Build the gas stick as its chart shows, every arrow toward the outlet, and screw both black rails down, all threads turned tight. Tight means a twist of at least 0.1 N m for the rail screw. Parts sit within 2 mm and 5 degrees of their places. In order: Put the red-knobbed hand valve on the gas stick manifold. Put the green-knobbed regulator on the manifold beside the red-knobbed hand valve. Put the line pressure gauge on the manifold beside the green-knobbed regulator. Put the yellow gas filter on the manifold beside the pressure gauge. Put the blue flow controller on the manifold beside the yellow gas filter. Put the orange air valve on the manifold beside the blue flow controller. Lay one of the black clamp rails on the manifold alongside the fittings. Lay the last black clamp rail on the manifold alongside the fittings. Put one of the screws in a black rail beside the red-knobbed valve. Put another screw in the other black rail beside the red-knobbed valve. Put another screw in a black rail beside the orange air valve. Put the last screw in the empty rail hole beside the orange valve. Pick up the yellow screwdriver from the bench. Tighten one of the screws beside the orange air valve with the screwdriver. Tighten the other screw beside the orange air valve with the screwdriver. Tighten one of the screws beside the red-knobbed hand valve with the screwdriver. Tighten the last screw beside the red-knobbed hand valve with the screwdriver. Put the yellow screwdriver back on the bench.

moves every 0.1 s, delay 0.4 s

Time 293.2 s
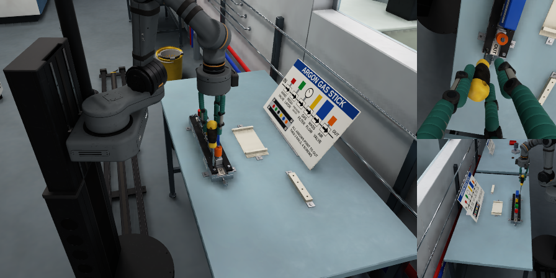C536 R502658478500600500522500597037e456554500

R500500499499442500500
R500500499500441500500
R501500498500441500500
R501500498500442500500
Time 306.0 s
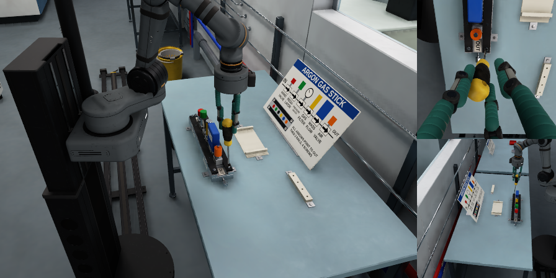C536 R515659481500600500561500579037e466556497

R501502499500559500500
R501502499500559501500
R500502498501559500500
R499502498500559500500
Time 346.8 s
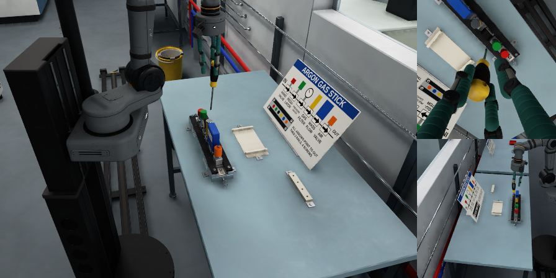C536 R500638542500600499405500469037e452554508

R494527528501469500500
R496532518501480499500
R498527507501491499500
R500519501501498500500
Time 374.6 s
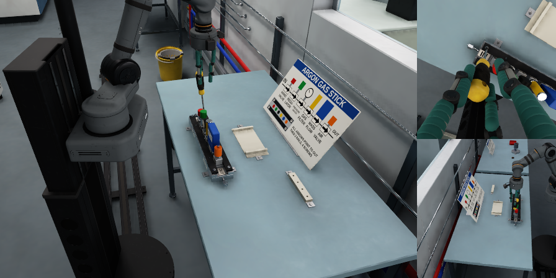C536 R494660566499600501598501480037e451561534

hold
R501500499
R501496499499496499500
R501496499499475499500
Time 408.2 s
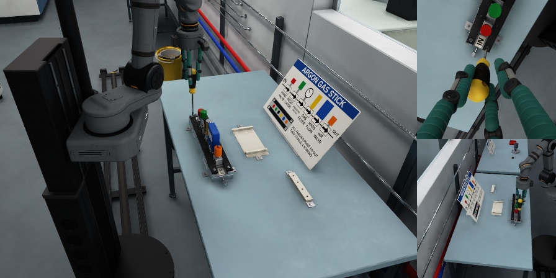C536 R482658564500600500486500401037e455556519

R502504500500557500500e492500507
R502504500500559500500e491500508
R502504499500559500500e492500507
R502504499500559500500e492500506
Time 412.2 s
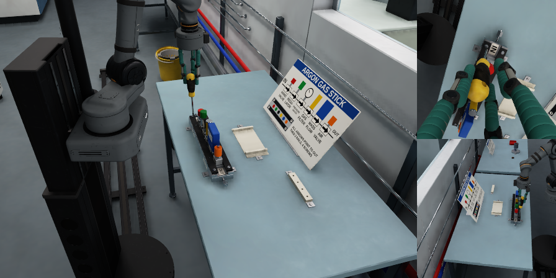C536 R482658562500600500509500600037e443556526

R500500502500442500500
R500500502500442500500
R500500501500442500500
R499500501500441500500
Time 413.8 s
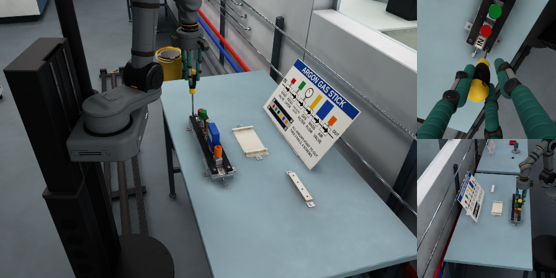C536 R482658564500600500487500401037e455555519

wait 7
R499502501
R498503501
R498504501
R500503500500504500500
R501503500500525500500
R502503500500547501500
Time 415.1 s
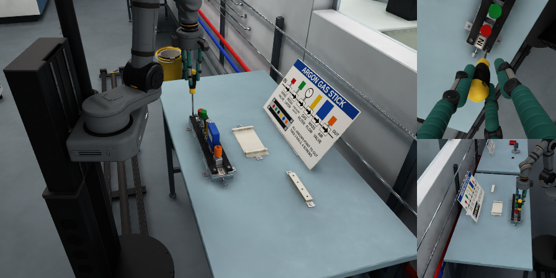C536 R482658564500600500487500401037e455555519

R502503500500557501500
R502503499500559500500
R501503498501559500500e490500506
R502503498501559500500
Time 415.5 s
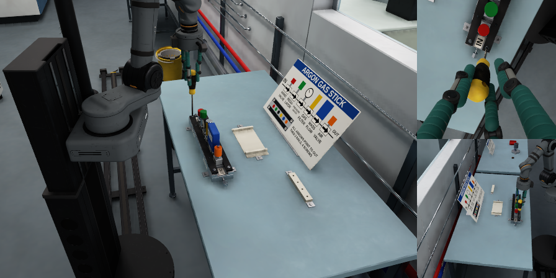C536 R482659564500600500471500404037e454556520

R501503499500560500500
R501504499500560500500
R501504498500559500500
R500504498500559500500
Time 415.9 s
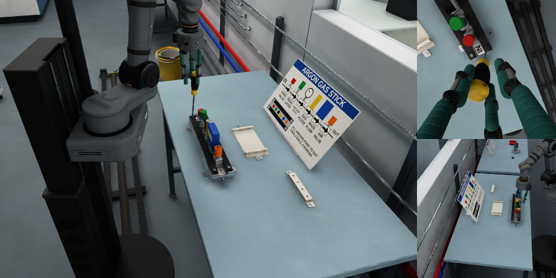C536 R482659563500600500408500460037e451555522

R500503499500560500500
R499503499500559500500
R499503499500559500500
R499503499500560500500
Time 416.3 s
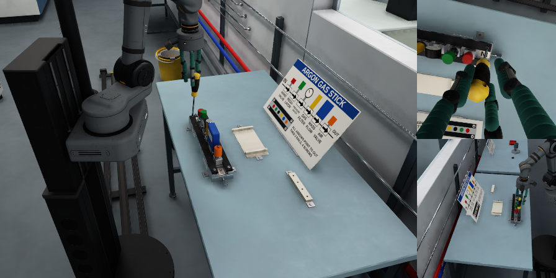C536 R482659563500600500412500547037e448555524

R499503500500560500500
R500503500500559500500
R500503501500559500500
R500503501500559500500
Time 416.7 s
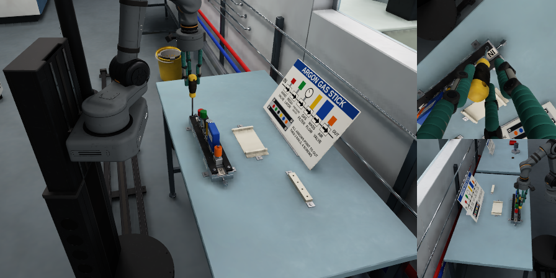C536 R482659562500600500481500598037e445556526

R500503501500559500500
R500503501500560500500
R500503501500560500500
R501503501500555500500e493504506
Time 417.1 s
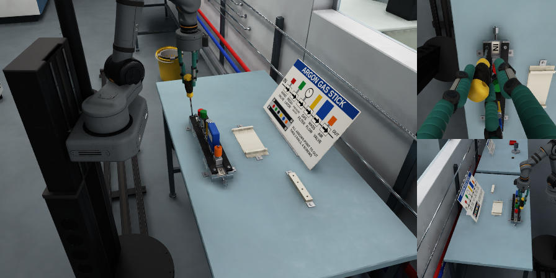C536 R481659562500600500565500576037e443556528

R501503500500534500500
R500503500500512499500
hold
hold
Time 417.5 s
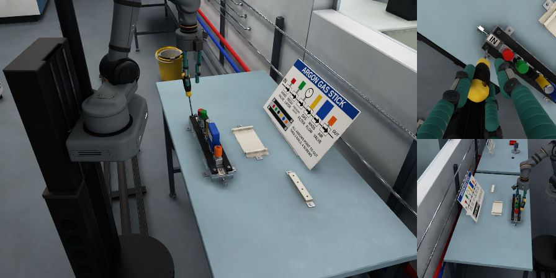C536 R481659563499600500600501496037e441557530

hold
R501499500
R501496499500497500500
R501496498499476500500
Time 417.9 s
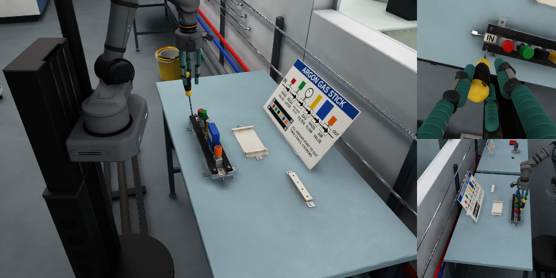C536 R481659563500600500594500467037e439558531

R500498498499453499500
R501500499500443499500
R501500498500442500500
R501500498500442501500
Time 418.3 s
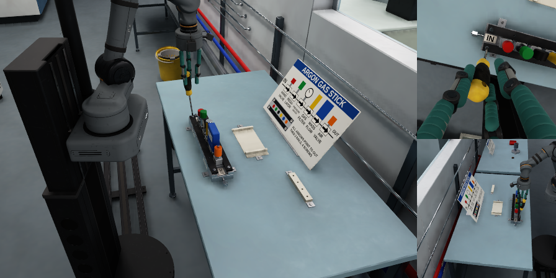C536 R481659563500600500595500469037e439558531

R502500499500442500500
R502500499500442500500
R501500499500441500500
R502500500500441500500
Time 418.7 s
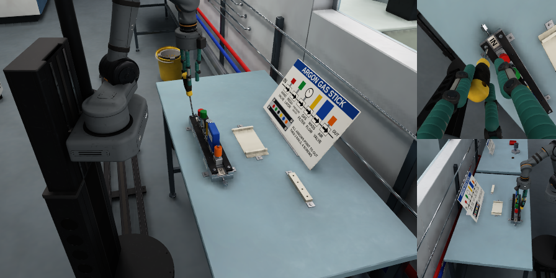C536 R481658562501600500589500546037e440557529

R502500501500442500500
R502500501499442500500
R501500501499441500500
R501500501500441500500e505500497
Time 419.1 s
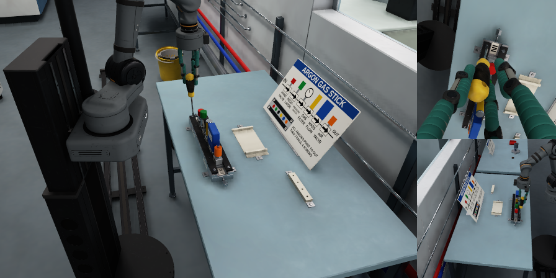C536 R482658562500600500520500598037e443556526

R501499501500442500500
R500499502500442500500
R500500502500441500500
R500500502500441500500
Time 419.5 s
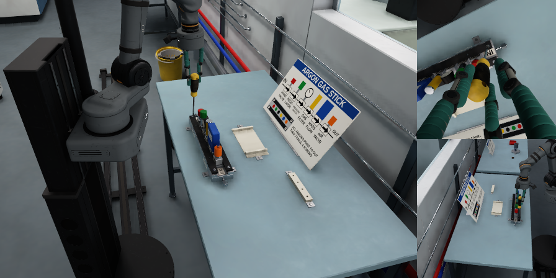C536 R483658562500600500436501577037e447556524

R499500502500442500500
R498500502500442500500
R498500501500442500500
R499500500500442499500
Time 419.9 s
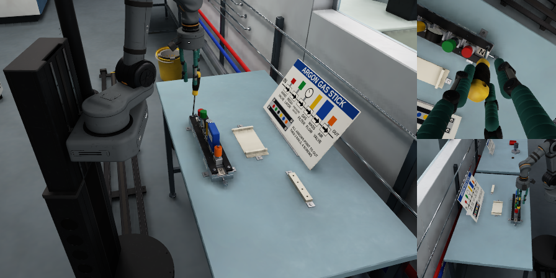C536 R483658563500600500400500498037e450555523

R499500500500445500500e503500496
R498499500500466500500
R499499501500489500500
R500500500
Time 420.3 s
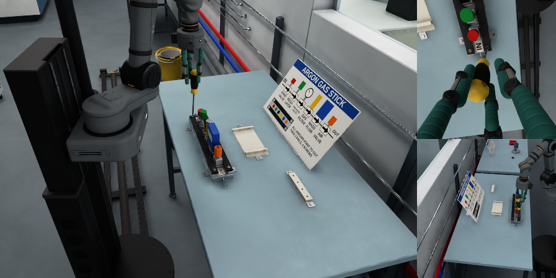C536 R482658564500600500439500421037e453556520

hold
hold
hold
hold
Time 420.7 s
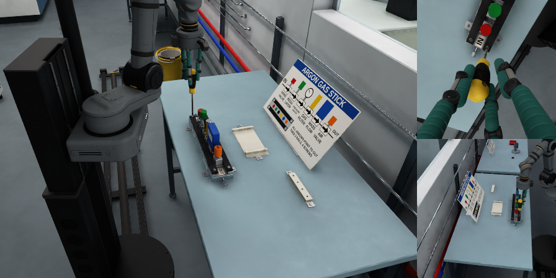C536 R482658564500600500487500401037e454556519

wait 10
R499502500
R499504501
R499505501
R500504500500504500500
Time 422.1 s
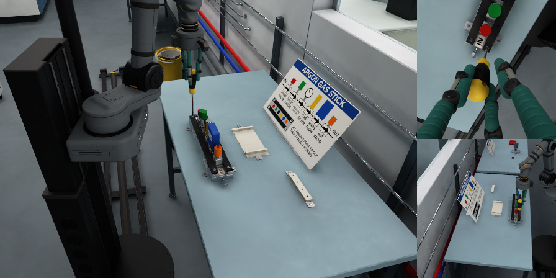C536 R482658564500600500486500401037e454556519

R501504500500524500500
R502504500500547501500
R502504500500557501500
R502504499500559500500
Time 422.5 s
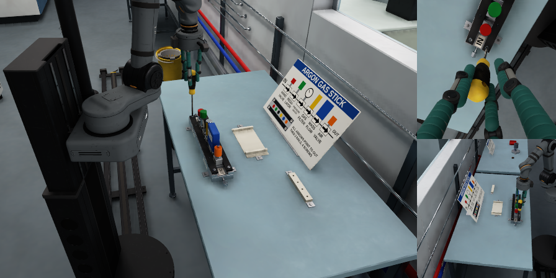C536 R482659564500600500486500401037e454556520

R501504499500559500500
R501504498500559500500
R501504498500559500500
R501504498500560500500e491500507
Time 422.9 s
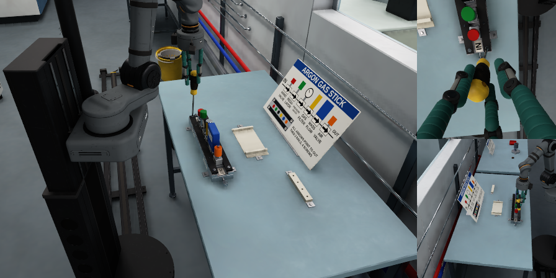C536 R482659564500600500426500433037e453556521

R500504498500560500500e490500508
R500504498500559500500e491500507
R500504499500559500500
R499504499500559500500
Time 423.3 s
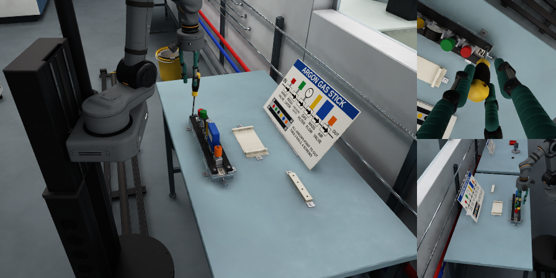C536 R483659563500600500401500515037e450556523

R499504500500559500500
R499504500500559500500
R499504500500560500500
R499504500500560500500
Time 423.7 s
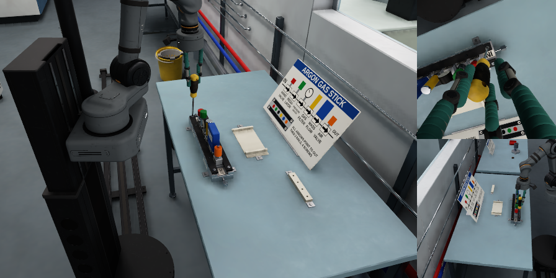C536 R482659562500600500450500587037e446556526

R500504501500559500500
R500504501500559500500
R500504501500559500500
R501504501500559500500
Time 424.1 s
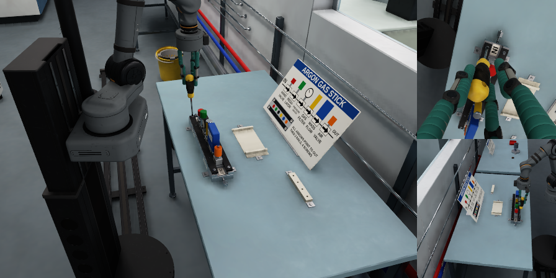C536 R481659562500600500537500593037e444556527

R501504501500559500500
R501504501500555500500
R501504501499535499500
R501503500499513499500
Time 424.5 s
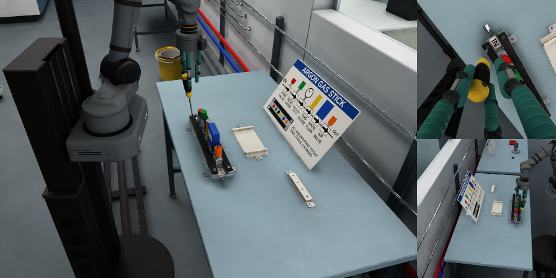C536 R481659563499600500595501530037e442557529

hold
hold
hold
R501500499
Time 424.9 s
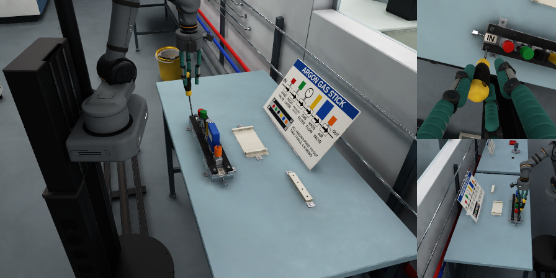C536 R481659563499600500594501467037e441557531

R501496499499496499500
R501496499499475499500
R501498499500453499500
R501500498500444500500
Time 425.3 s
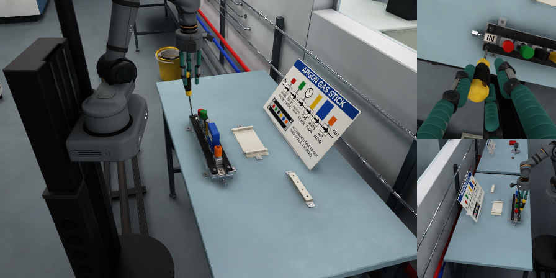C536 R481659563499600500594501466037e440557530

R501500498500442500500e502499497
R501500498500441500500
R501499499500441500500
R502500499499442500500
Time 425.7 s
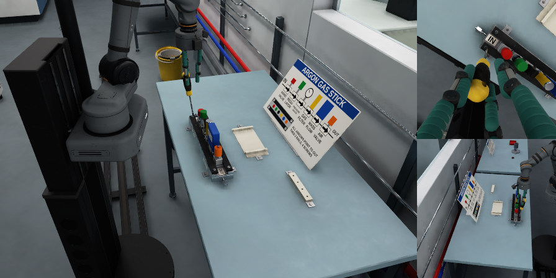C536 R481658562501600500599500514037e440557529

R502500499499442500500
R502500500500441500500
R502500501500441500500
R502500501500442500500
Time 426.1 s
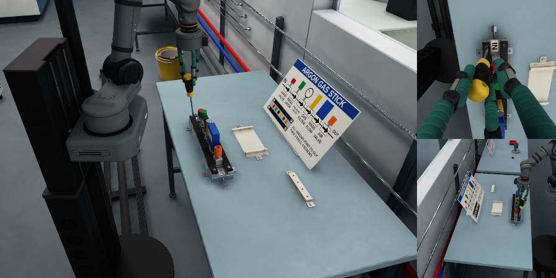C536 R482658562500600500551500586037e442556528

R501500501500442500500
R501500501500442500500e506500497
R501500502500441500500
R500500502499441500500
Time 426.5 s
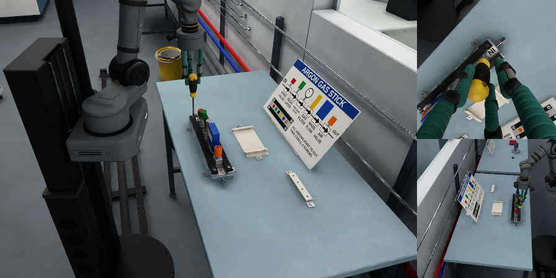C536 R483658562501600500465500594037e445556526

R500500502499442500500
R500499502500442500500
R499499502500441500500
R498500501500441500500
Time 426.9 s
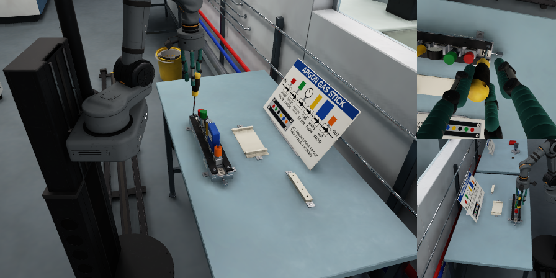C536 R483658563500600500405500531037e448555524

R499500501500442500500
R499500501500442500500e504500496
R498500501500446500500
R498500501500466500500
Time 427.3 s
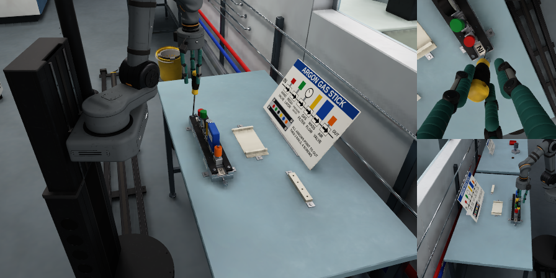C536 R483658563500600500416500445037e452555522

hold
R500500499
R500500499500500500500
hold
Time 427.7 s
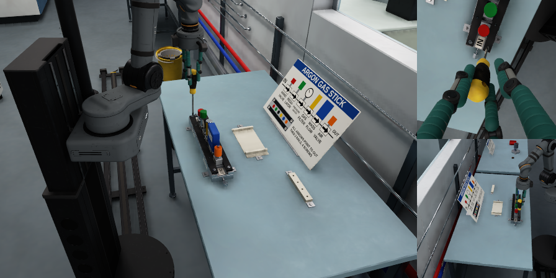C536 R482658564500600500483500402037e454556520

hold
hold
hold
hold
hold
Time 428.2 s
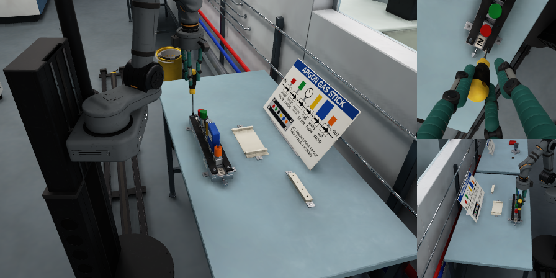C536 R482658564500600500487500401037e455556519

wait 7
R499502501
R498504502
R498505501
R499504500500502500500
R500504500500513500500
R501504500500525500500
R502504500500530501500
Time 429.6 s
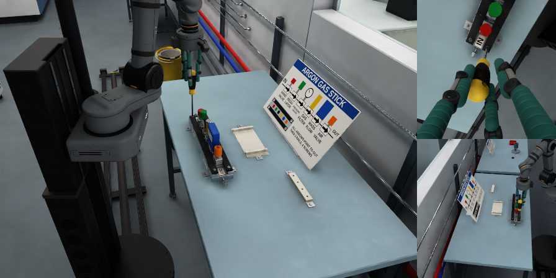C536 R482659564500600500487500401037e455556520

R502504500500531501500
R502504500500531500500
R501504499500531500500
R501504499500531500500
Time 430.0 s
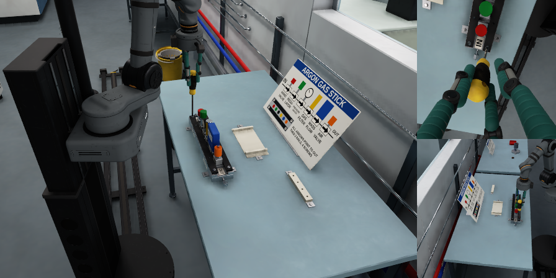C536 R482659564500600500463500407037e454556521

R501504499500531500500
R501504499500531500500
R501504499500532500500
R501504499500532500500e494500505
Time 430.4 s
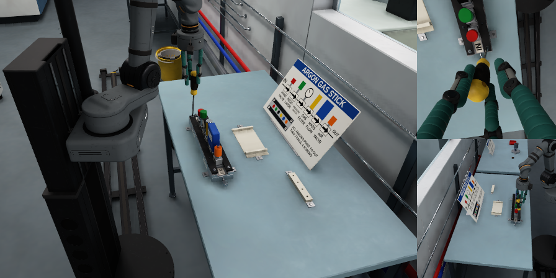C536 R482659564500600500425500434037e453556522

R501504499500531500500e494500505
R501504499500531500500e496500504
R501504499500531500500e496500503
R501504499500531500500
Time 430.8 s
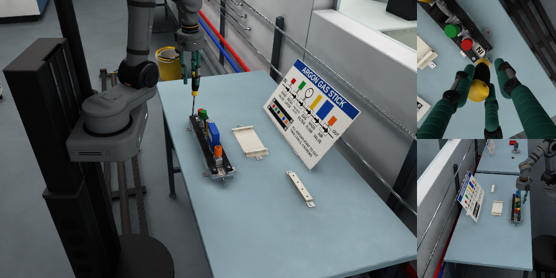C536 R483659563500600500403500475037e452556522

R501504499500530500500
R501504499500523500500
R501504499500515500500
R501504500500511500500
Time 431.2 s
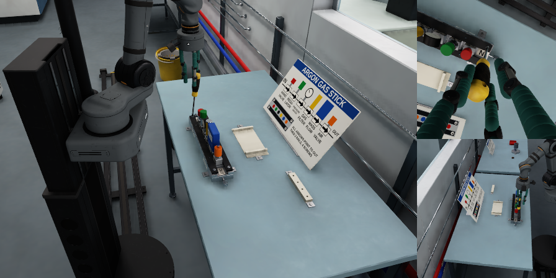C536 R483659563500600500402500521037e449556524

R501504500500511500500
R500504500500511499500
R500504500500512499500
R500504499500519500500
